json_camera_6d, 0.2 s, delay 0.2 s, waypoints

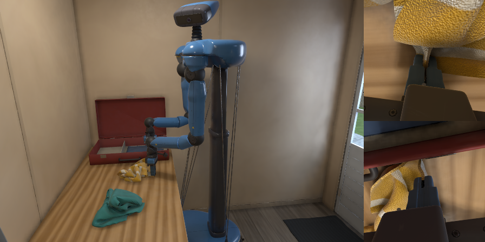R -226 227 1752, 2 96 27, 99 -5 11, 3. L -191 352 1600, 2 96 28, 14 -28 95, 7. Base. Camera 785, -2 -96 -27
{"right": {"position": [-0.226, 0.227, 1.752], "rotation": [-0.117, -0.266, 0.957, 0.993, -0.049, 0.108], "gripper": 0.003}, "left": {"position": [-0.191, 0.352, 1.600], "rotation": [-0.990, -0.016, 0.142, 0.141, -0.278, 0.950], "gripper": 0.007}, "base": [0.000, 0.000, 0.000]}

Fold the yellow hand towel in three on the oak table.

{"right": {"position": [-0.226, 0.227, 1.752], "rotation": [-0.128, -0.271, 0.954, 0.992, -0.054, 0.118], "gripper": 0.000}, "left": {"position": [-0.193, 0.328, 1.589], "rotation": [-0.990, -0.019, 0.140, 0.140, -0.269, 0.953], "gripper": 0.008}, "base": [0.000, 0.000, 0.000]}
